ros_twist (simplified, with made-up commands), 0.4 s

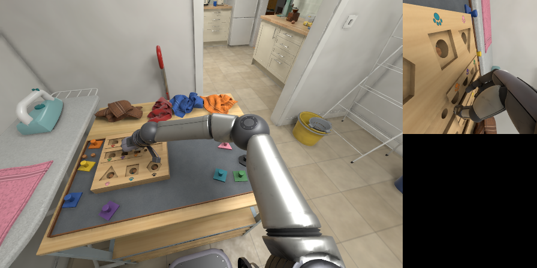R 553 170 911, 51 4 -86, -2 100 3, 19, tips 13 17 105, 13 61 105, 5 36 62, -8 34 55. Base. Head -12 47. Camera 129 -18 1400, 67 -15 -73, -21 -98 0

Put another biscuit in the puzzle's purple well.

twist: {linear: {x: -0.088, y: -0.216, z: 0.008}, angular: {x: 0.07, y: 0.19, z: -0.29}}
gripper: {position: 0.019}
thumb: {thumb_x: 0.000, thumb_y: 0.000, thumb_z: 0.000}
index: {index_x: 0.000, index_y: 0.000, index_z: 0.000}
middle: {middle_x: 0.000, middle_y: 0.000, middle_z: 0.000}
ring: {ring_x: 0.000, ring_y: 0.000, ring_z: 0.000}
cmd_vel: {linear: {x: 0.000, y: 0.000}, angular: {z: 0.000}}
head: {pan: 0.00, tilt: 0.00}
